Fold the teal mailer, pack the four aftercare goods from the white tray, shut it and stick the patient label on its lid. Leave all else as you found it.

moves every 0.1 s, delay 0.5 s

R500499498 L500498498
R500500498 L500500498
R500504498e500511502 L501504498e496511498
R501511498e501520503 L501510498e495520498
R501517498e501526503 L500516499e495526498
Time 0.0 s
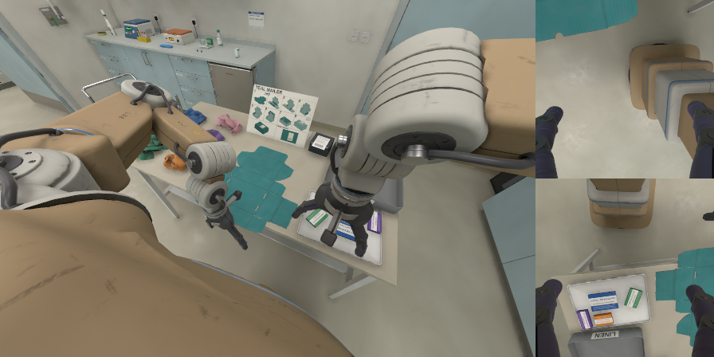C550 R532593289500600500418500557126t500426646i500574647e573510257 L467637307500600500582500443126t500575646i500426647e434551342 E535550

R501520498e500528503 L500520499e496527498
R500525498e500531503 L500525498e497529498
R500526498e500530503 L500526498e498527499
R500525498e500528502 L500525498e498526499
R500522498e499524501 L500522498e498523500
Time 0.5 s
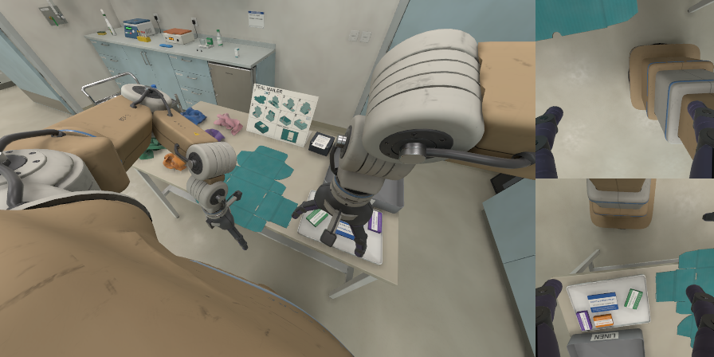C550 R532593289500600500418500557126t500426646i500574647e573514257 L468637307500600500582500443126t500575646i500426647e432554341 E535550

R500520498e499522500 L500520498e499521500
R500522498e499523500 L500521498e499522500
R500521498e500522501 L501520499e499522500
R500522498e500523501 L501521499e499522500
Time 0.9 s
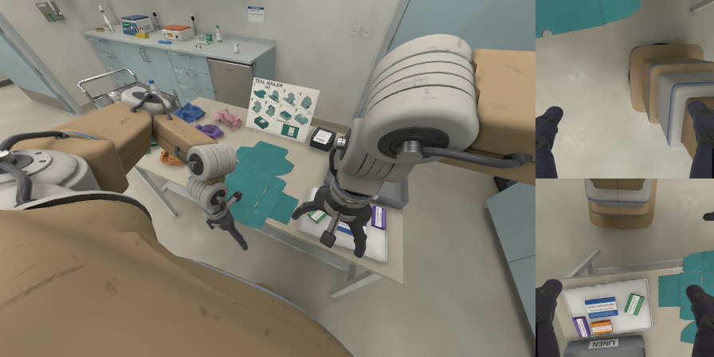C550 R532595289500600500418500557126t500426646i500574647e574517258 L467639307500600500582500443126t500575646i500426647e432557340 E535550

R500519498e500521500 L500519498e499520500
R501519498e500521500 L500519498e499521500
R501520498e500522501 L500520498e499522500
R500521498e500523501 L500520498e499522500
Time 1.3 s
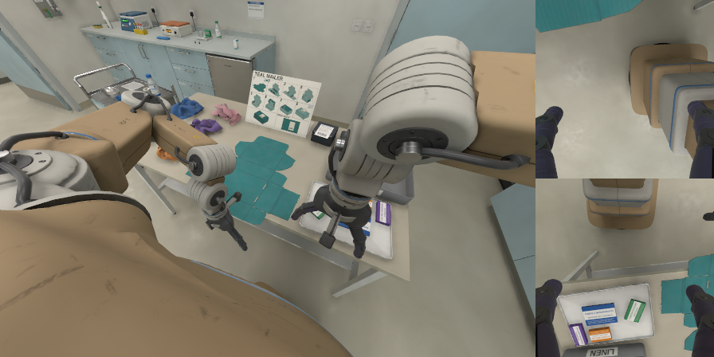C550 R532595289500600500418500557126t500426646i500574647e573517258 L467639307500600500582500443126t500575646i500426647e432557340 E535550

R500520499e499522501 L500520499e500521501
R500520499e499522501 L501520499e500521501
R500521498e500522501 L501521499e500522501
R500519498e500521500 L501519499e500521501
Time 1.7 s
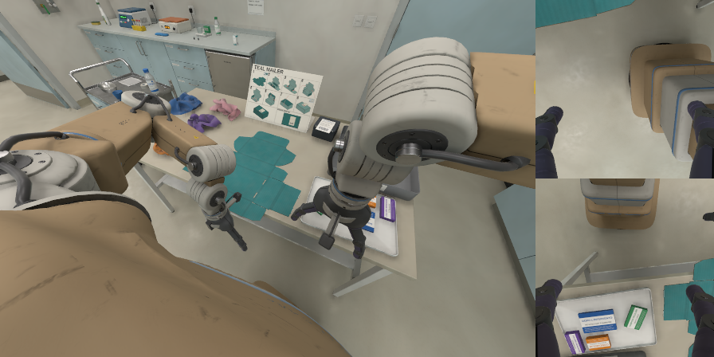C550 R532595289500600500418500557126t500426646i500574647e573515258 L467639307500600500582500443126t500575646i500426647e432555340 E535550

R501515498e500518500 L500515499e500518502
R501510498e500514500 L500510499e500514501
R500503498 L501503499
L501500498
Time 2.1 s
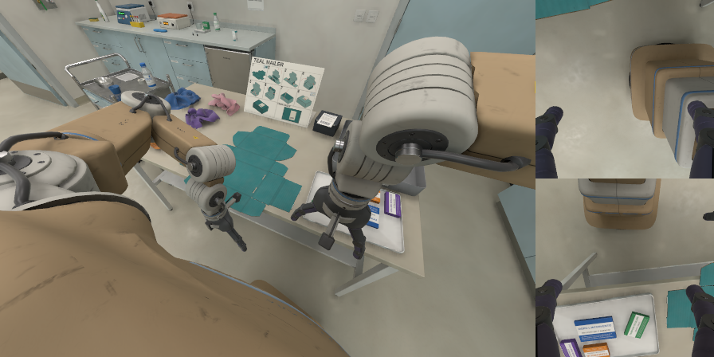C550 R531595288500600500418500557126t500426646i500574647e573517258 L467639306500600500582500443126t500575646i500426647e432557340 E535550

R500500498
hold
hold
R514499498504495500500t500503500i500497500e514492494 L506493503497492499500t500497500i500504500e493487502
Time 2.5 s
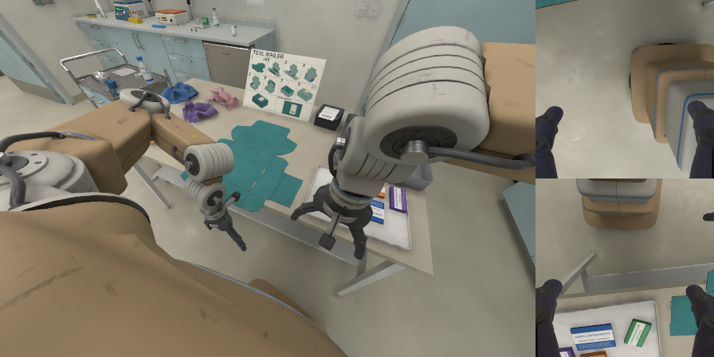C550 R531592288500600500418500557126t500426646i500574647e573514257 L467637306500600500582500443126t500575646i500426647e432554340 E535550

R530498497509489499500t500512500i500488500e531482484 L514486509494483497500t500488500i500512500e487473502
R549497495514483498500e547473472 L524477516491472495500t500488500i500512500e482462501
R562496494517479498500t500510499i500490499e559477461 L532470522488463494500t500490500i500511500e477465498
R567496493518477498500t500507500i500490500e567492454 L535466524486459493500t500493500i500511500e476477495
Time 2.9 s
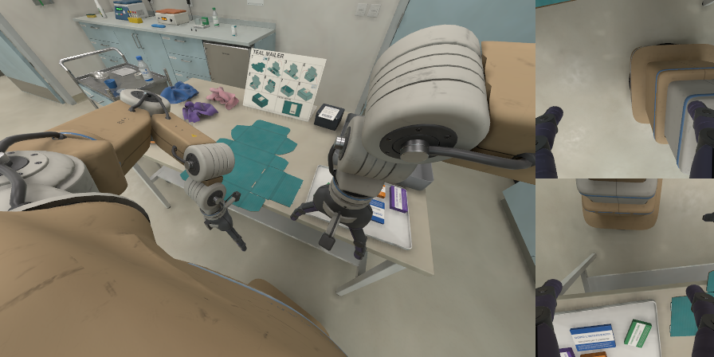C550 R531593288500600500418500557126t500426646i500574647e573514258 L467637306500600500582500443126t500575646i500426647e432554340 E535550

R568496493518476498500t500506500i500489500e572508447 L535466525485457492500t500495500i500511500e477486494
R567496494519476498500t500505500i500488500e571522437 L534466525485457492500t500495500i500511500e482493494
R569497494519476498500t500506500i500489500 L535466526485456492500t500494500i500511500
R569497494519477497500t500507500i500489500 L534467524486457492500t500493500i500511500
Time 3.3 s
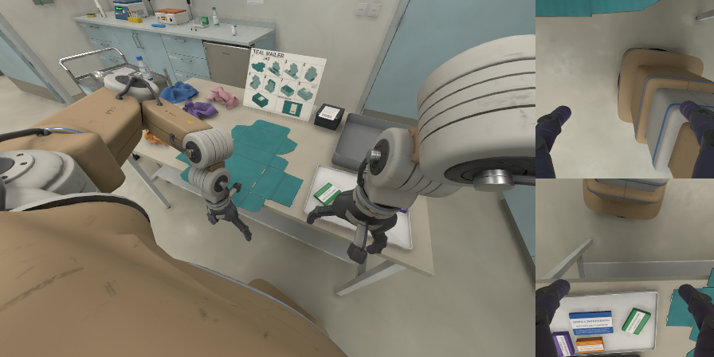C550 R546592287501599515409495541108t500437646i500562647e591505247 L474631311506599491595491470108t500563646i500438647e426542341 E535550

R567497494519477497500t500508500i500488500 L534466524486457492500t500492500i500511500
R556497495516481497500t500508500i500488500 L534467523486457492500t500492500i500512500
R542498496512486498500t500508500i500488500 L534467524485457492500t500492500i500512500
R523498498507492498500t500508500i500488500 L534467524485457492500t500492500i500512500
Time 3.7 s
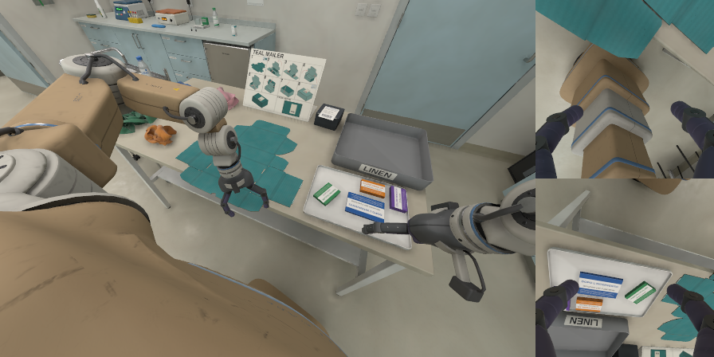C550 R570591286495593537401490510090t500444646i500551647e613509229 L487619321524595481595481525090t500556646i500449647e419538339 E535550

Rt500508500i500495500 L532469522486460493500t500492500i500506500
Rt500511500i500495500 L526475517489467494500t500489500i500505500
Rt500512500 L518482512493476495500t500488500
Rt500502500i500494499 L509490505497487497500t500497499i500506498
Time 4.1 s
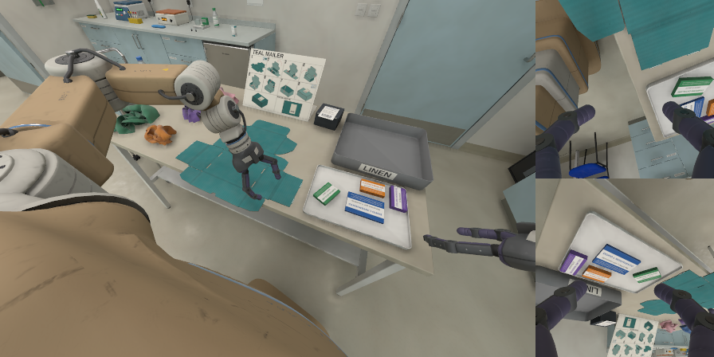C550 R598590285482580557403496475064t500455646i500536647e630526193 L504603333548586485552485584064t500546646i500464647e416536339 E535550

Rt500509498i500483495 L502495501499496499500t500490497i500517495
Rt500504499i500496499 Lt500495499i500505499e501496500
Rt500511497i500491497 Lt500490498i500509497
Rt500500501i500509502 Lt500501501i500490502
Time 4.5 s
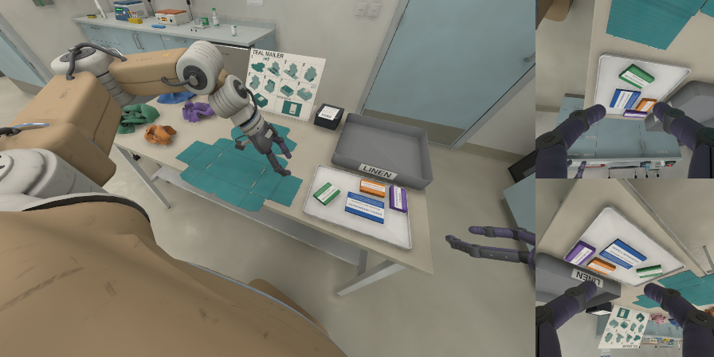C550 R602590285480578559405498470044t500466646i500527647e630527191 L517591342561580499502500600044t500534647i500473647e420535340 E535550

hold
hold
R499498499i500504501 Li500496501
R498498499 L499498498
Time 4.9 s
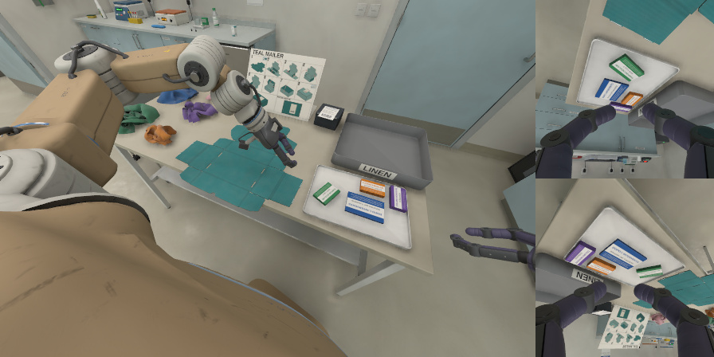C550 R602590285480578559405498470025t500474645i500516644e630527191 L518589343562579501495502600024t500525645i500484644e421534340 E535550

hold
R499498499
hold
hold
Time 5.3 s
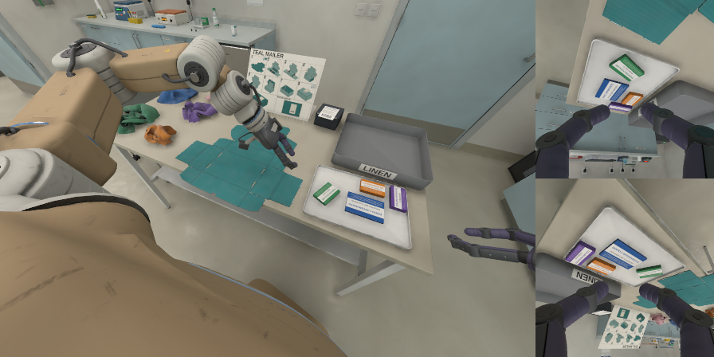C550 R601590285480578559405498470033t500475646i500524646e630527191 L518589343562579501495502600034t500526646i500475646e421534340 E535550

L499499499 B500502500
B502508502
B504518503
R497499501499500500500 B506528505
B508537507
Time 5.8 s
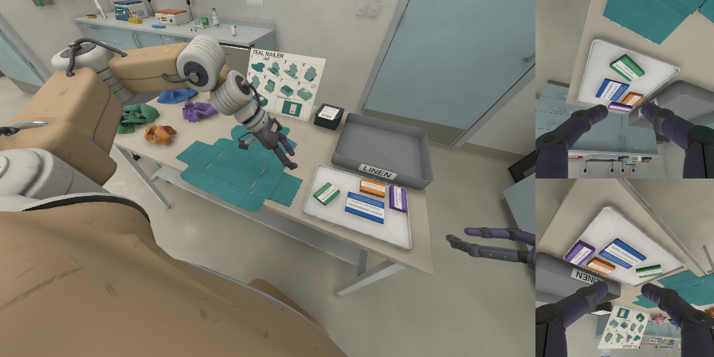C550 R601589285480578559405498470034t500474646i500525646e630527191 L518589343562579501495502600034t500526646i500475646e420533340 E535550

B510545508
B511553509
R499498499 B512558511
B514565512
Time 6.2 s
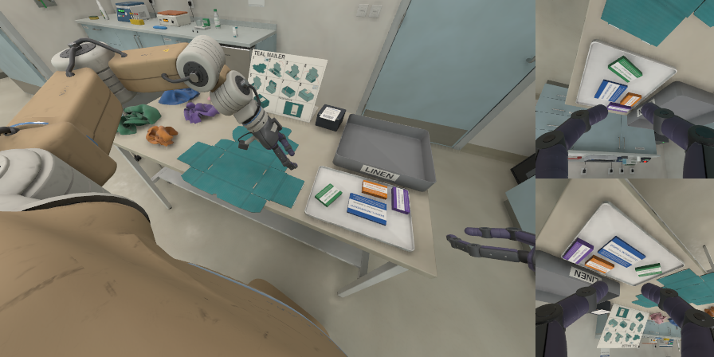C550 R601590285480578559405498470034t500474646i500525646e628527194 L518589343562579501495502600034t500526646i500475646e418534342 E535550

B515568512
B515569513
B515570513
B514570513
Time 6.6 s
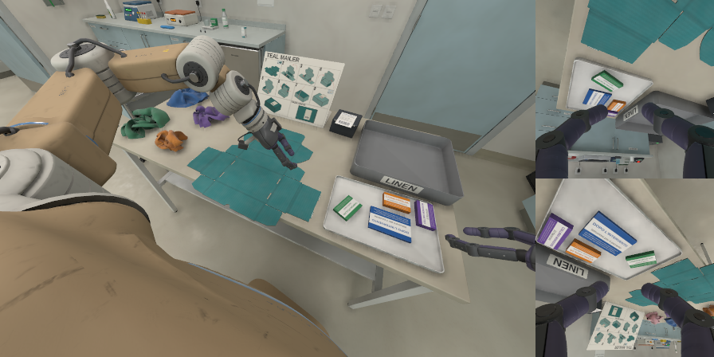C550 R601590285480578559405498470034t500474646i500525646e628527194 L518589343562579501495502600034t500526646i500475646e417534342 E535550

B514568512
B513564512
B513558511
B511552509
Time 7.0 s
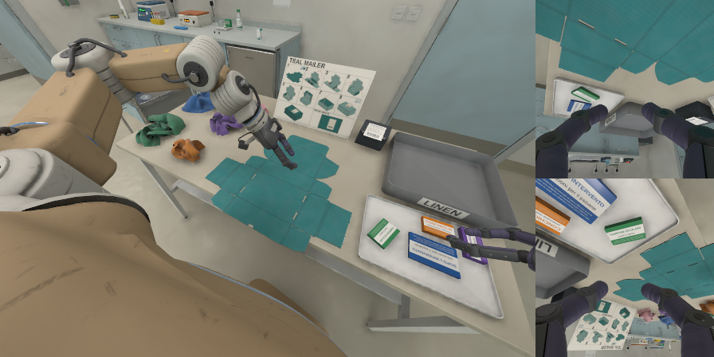C550 R601589285480579559405498470034t500474646i500525646e630527191 L518589343562579501495502600034t500526646i500475646e420534340 E535550

B510545508
B508538507
B506529505
B504519503
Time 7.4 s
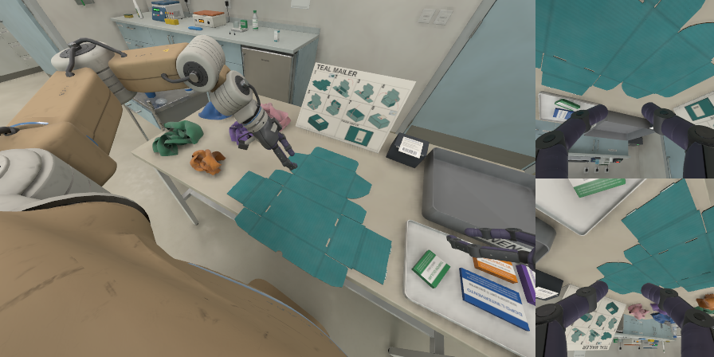C550 R601589284480579558405498470034t500474646i500525646e629526193 L518589342562579501495502600034t500526646i500475646e418533341 E535550

hold
hold
hold
hold
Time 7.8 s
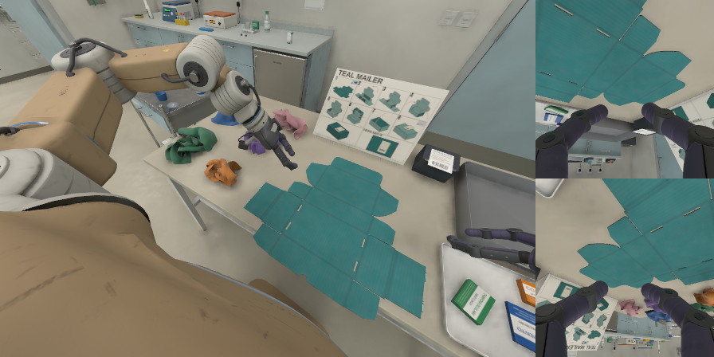C550 R601589284480579559405498470034t500474646i500525646e631527190 L518589342562579501495502600034t500526646i500475646e421533339 E535550

hold
hold
hold
hold
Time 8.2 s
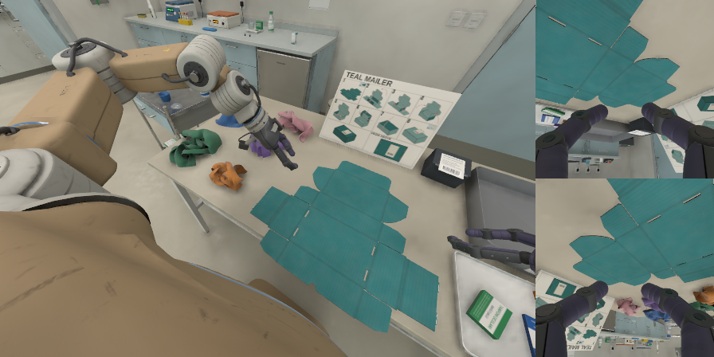C550 R601589284480578559405498470034t500474646i500525646e630527190 L518589342562579501495502600034t500526646i500475646e421533340 E535550

E495500
E474500
E442500
E408500
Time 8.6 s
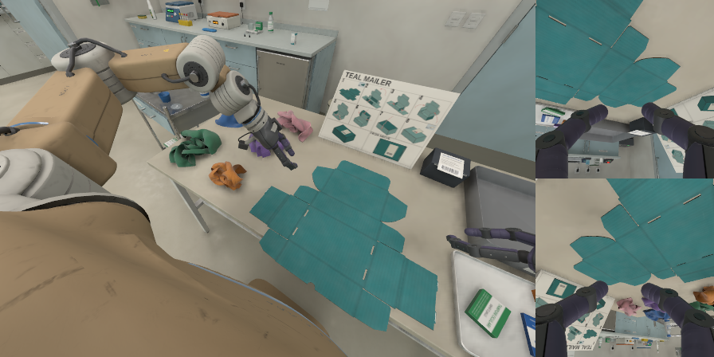C550 R601589284480579559405498470034t500474646i500525646e630527191 L518589343562579501495502600034t500526646i500475646e420534340 E535550

E383500
E373500
E380500
E407501
E444501
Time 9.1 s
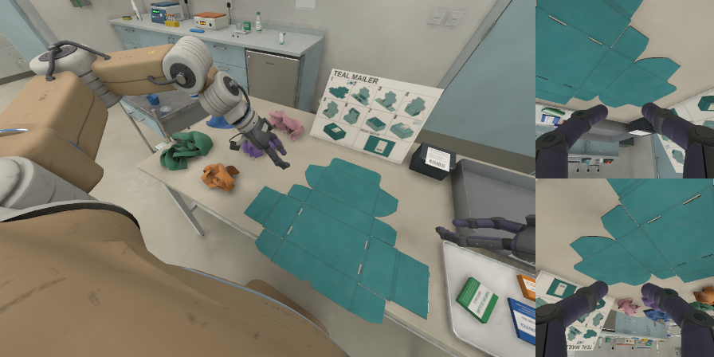C550 R593589297473579555409498458034t500474646i500525646e634527208 L503589344561579509482502598034t500526646i500475646e407534328 E527550

hold
hold
hold
hold
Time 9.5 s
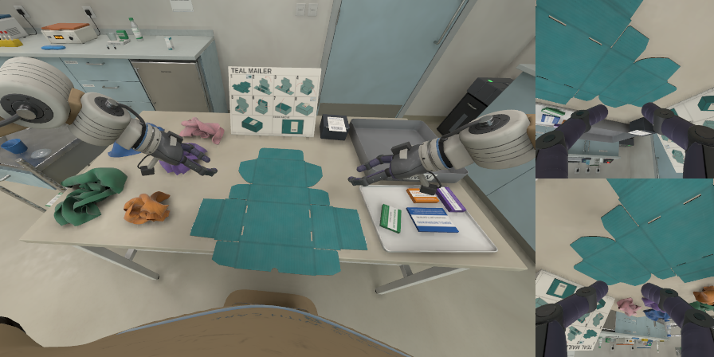C550 R554589331451579538437498423034t500474646i500525646e630527269 L453589334551579535441502581034t500526646i500475646e373534278 E501550

hold
hold
R498504506497504502500 L505503509503503503500
R496510515493508505500 L510508521507507507500
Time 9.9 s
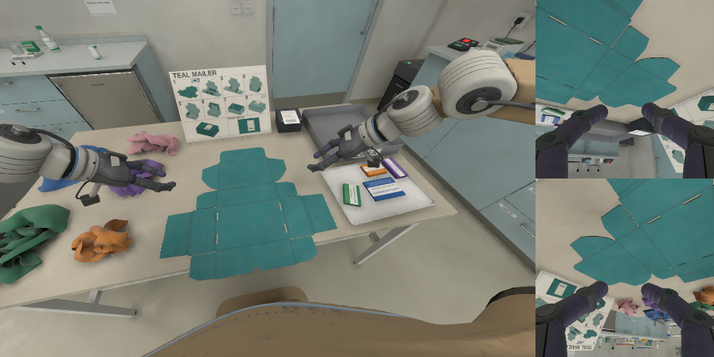C550 R534589340445579528453498412034t500474646i500525646e620526293 L434589323543579544427502568034t500526646i500475646e366533252 E490550

R495517526489512508500 L516514536511512512500
R493520534486516510500 L521519546515515515500
R492523538485518511500 L523520550517516517500
R490526539484519512500 L524521552518517518500
R490526537485518511500 L523520551518517517500e537509534
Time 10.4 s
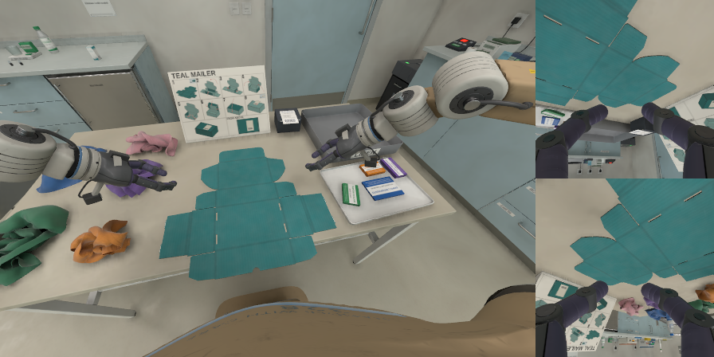C550 R533591343444578527448492415034t500474646i500525646e619528296 L435591327542579546430496571034t500526646i500475646e368534256 E490550

R490528535486517510500 L522522551518517517500
R489528531489514508500 L520524546516515515500
R489529527492511507500 L518529540514513513500
R488530521495507504500 L512535527511509509500
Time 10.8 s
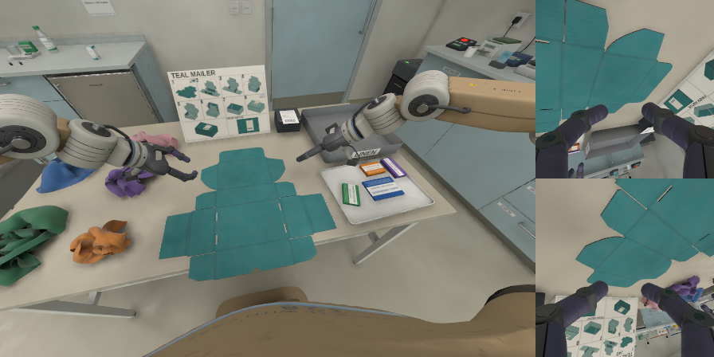C550 R529601358438575524433466434034t500474646i500525646e611535302 L444600347535577553452466581034t500526646i500475646e381538271 E490550

R489529516498504502500 L505538513507505505500
R490525511 L501536503
R492520507 L500528499
R495512503 L500516498
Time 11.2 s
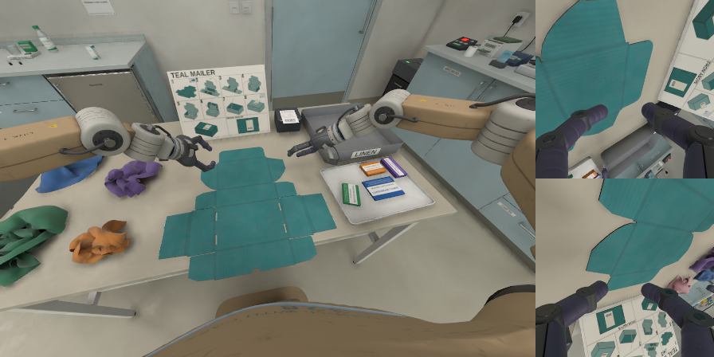C551 R525614372434571524428447455034t500474646i500525646e599545308 L453610368533572562481441579034t500526646i500475646e396543282 E490550

L499505499
hold
hold
L500498498
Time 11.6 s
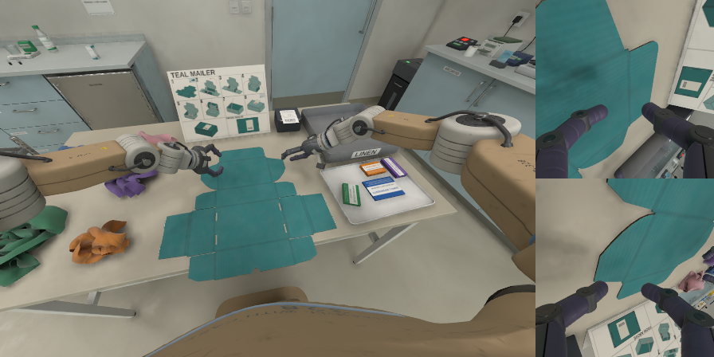C551 R521624377433570524427445459034t500474646i500525646e591551310 L455624371532570564487436576034t500526646i500475646e401551284 E490550

hold
R499502499 L499502499
R497508499 L499509499
R496513499 L499514499
R496514498 L499515499
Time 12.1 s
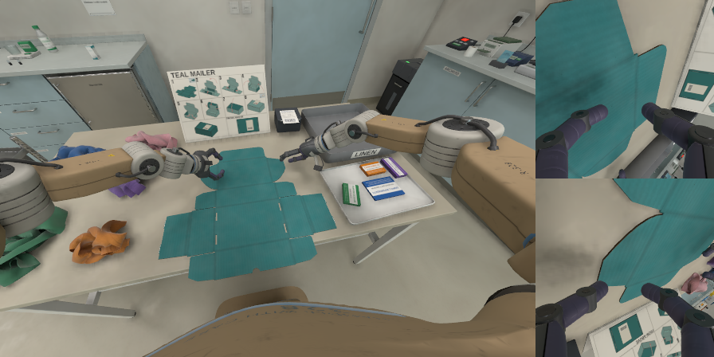C551 R520626378433570525427445459034t500474646i500525646e587554311 L455627371532569564487436576034t500526646i500475646e402554284 E490550

R497511498 L499512498
L498506498500500501500
R498500498500501500500 Li500495502
R495500497 Li500493502
R493499497t500499500 Li500492503
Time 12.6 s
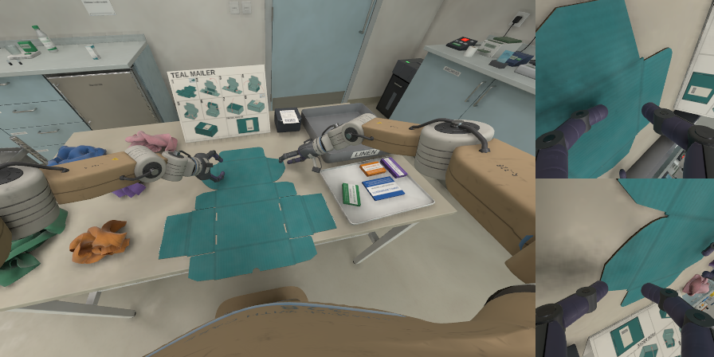C551 R519631378433570525427445459034t500474646i500525646e583557311 L454631372532569564487436576034t500526646i500475646e404558283 E490550

R491498496 Li500490503
R491498496 Li500489503
R491498496t500498500 Li500488503
R492499496 Li500487503
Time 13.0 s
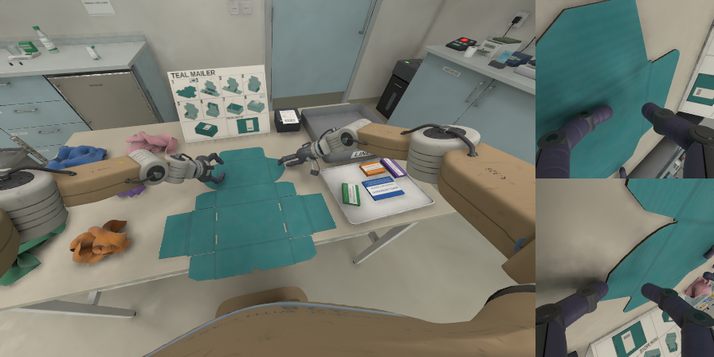C550 R518633379433570525427445459033t500475646i500525646e582558311 L454633372532570564487436576029t500526646i500480645e405558284 E490550

R493499496 L499504499i500486503
R494498497t500503500 Li500485503
R495495497t500504501 Li500484504
R494491497t500505500 Li500483504
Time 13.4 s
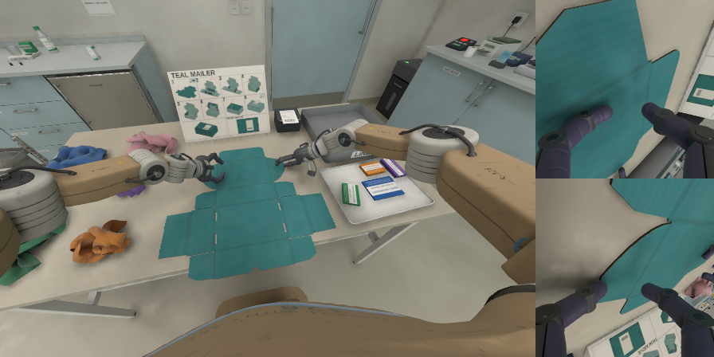C550 R516633378434570526427445460035t500473646i500525646e581558312 L454633372532570564487436576029t500526646i500480645e405558284 E490550

R494488498t500507500 Li500482504
R493485497t500509499 Li500481504
R492482497t500511498e500489502 Li500480504
R490480497t500512498 Li500479504
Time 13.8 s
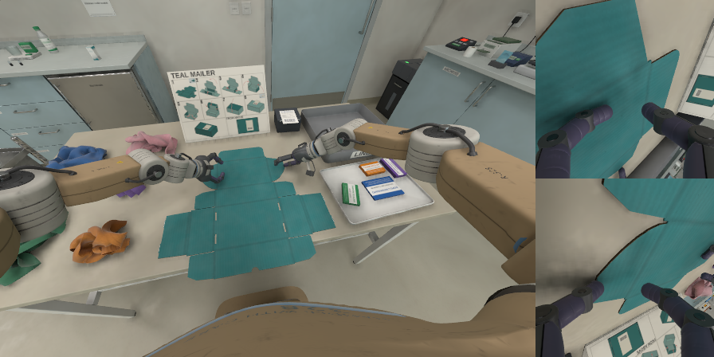C550 R515632378434571526426446460038t500470646i500525646e581558312 L454633372532570564487436576029t500526646i500480645e405558284 E490550

R487480496t500513497 Li500479504
R485481495t500513497 Li500478503
R483483495t500513497 Li500477503
R490489495t500511498
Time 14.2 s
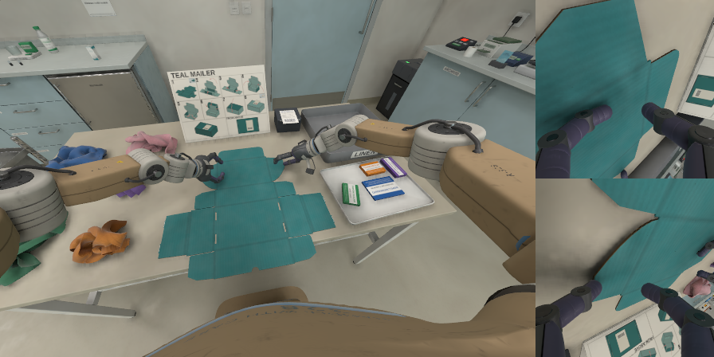C550 R514629378434571526426446460041t500467648i500525646e583556312 L454633372532570564487436576030t500526646i500479645e405558284 E490550

R504498498 Li500476503
R517506502t500497501 Li500476503
R522515504t500492501 Li500475503
R520520503t500492501 Li500475503
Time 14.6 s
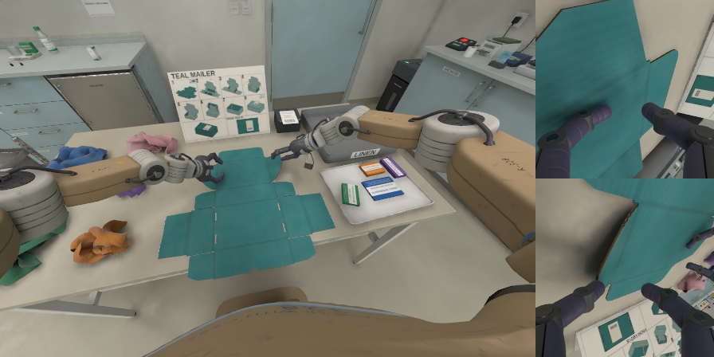C550 R511621378434571526426446460034t500474646i500525646e583550313 L453633372532570564487436576031t500526646i500478646e405558284 E490550

R517521503 Li500474503
R511514502 Li500473503
R505506500
Li500472503
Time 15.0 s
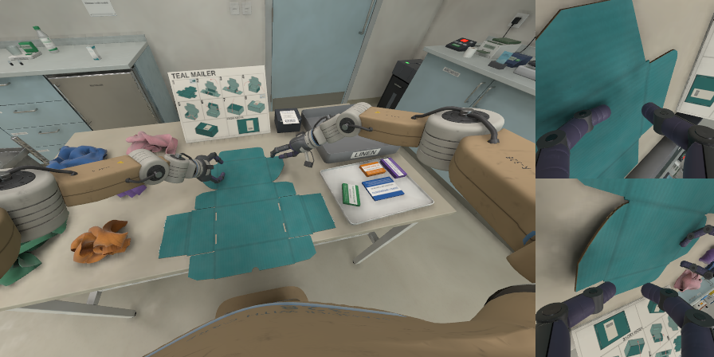C550 R513622378433570525427445459028t500480645i500525646e585552312 L454633373532569565487436575031t500526646i500478646e405558284 E490550

hold
Li500472503
R496500499 Li500471503
R490504498
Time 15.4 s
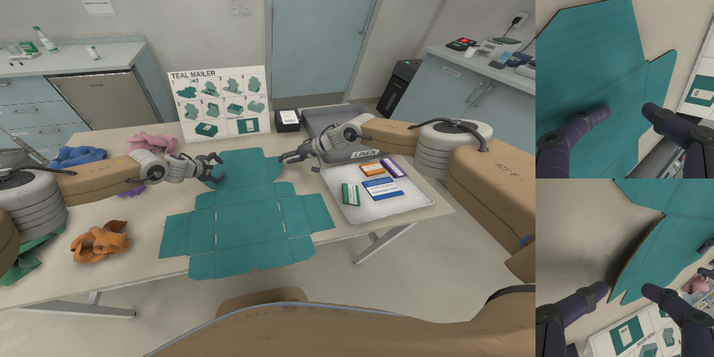C550 R519629379433570525427445459034t500474646i500525646e584555312 L454633373532569565487436575032t500526646i500477646e405558284 E490550

R484506497 Li500471503
R481504496 Li500470502
R480501497500502500500t500501500i500497499
R483499499500507501500t500505499i500491498 Li500470502
R487498501500513501500t500512496i500482494 L501501496i500470502
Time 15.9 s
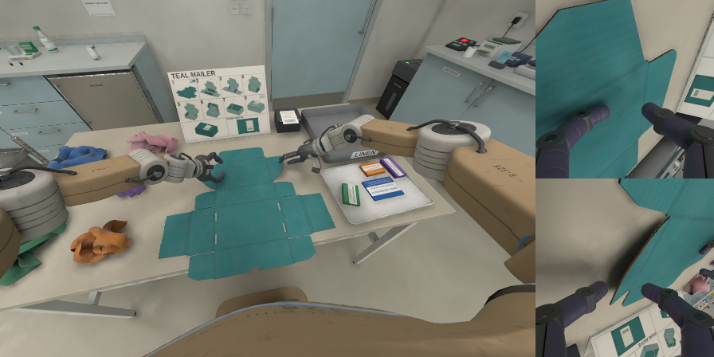C550 R519630379433570525427445459034t500474646i500525646e584556312 L454633373532569565487436575032t500526646i500477646e405558284 E490550

R491498504500519501500t500520493i500473489 L500490497i500469502
R492497505500520502500t500514495i500481492 L502485485498497497500t500499500i500496501
R493497503500516502500t500506498i500493497 L506487464496492492500t500492498i500520495
R496498501500511501500t500503501i500499502 L510492448495488487500t500485496i500538489
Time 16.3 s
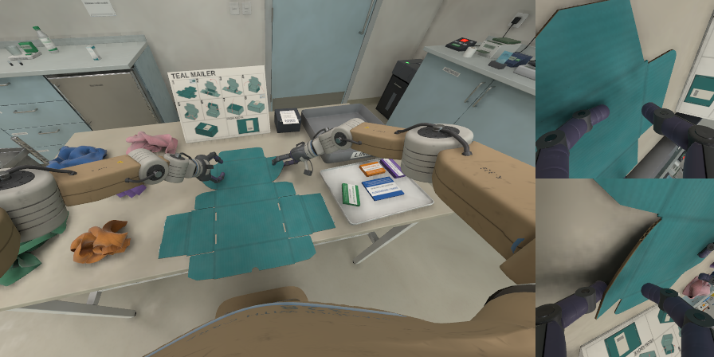C550 R511632379434570526426445461033t500474646i500524646e579558312 L454633373532569565487436575033t500526646i500476646e405558284 E490550

R499499499t500501501i500503503 L512497441494486486500t500479491i500541482e471507481
R502500499t500507498i500494499e496497502 L513500440493486485500t500501502i500499502
R503500500t500510496i500489495e496497502 L514501439492486485500t500507504i500489506
R502500500t500515493i500482490 L514501440492485485500t500505504i500490506
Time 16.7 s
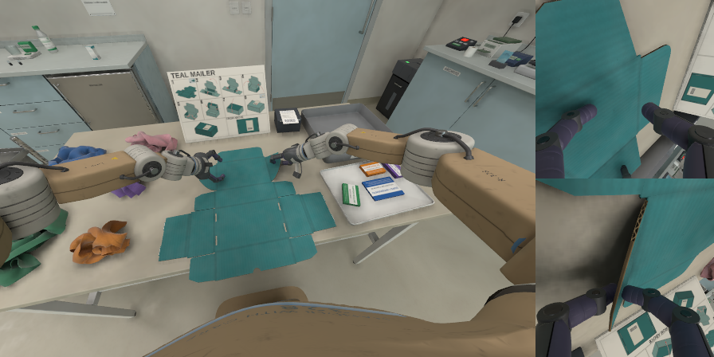C551 R507632380441569542420443481000t500488642i500504639e581561310 L454629368532570564483438576045t500525646i500464649e399556281 E490550

R502501498i500482489 L514502438492485485500t500500502i500498503
R502500499t500515492i500479487 L514502440493486485500t500497501
R502501499t500519491i500475485 L514502439493486485500t500496500i500502501
Rt500519490 L512506448494488487500t500495500i500504500e495524478
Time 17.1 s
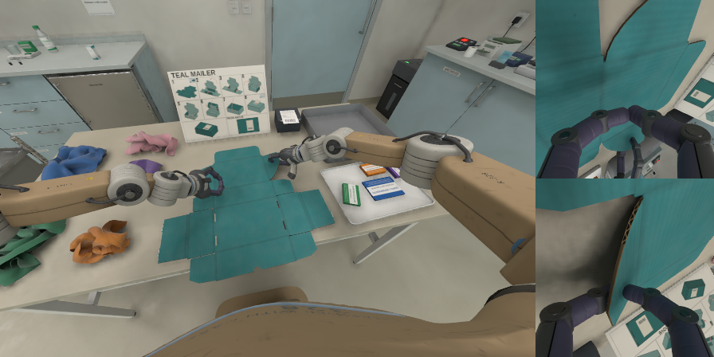C550 R507632381444569546419443487001t500488643i500505641e581561310 L459628348533569564460449576000t500511641i500497639e390558275 E490550

Ri500474484 L509512462496492491500t500495500i500505500
L505518476498495495500t500496500i500505500
Ri500473483 L502520486t500495500i500505500
L501517493t500495500i500505500
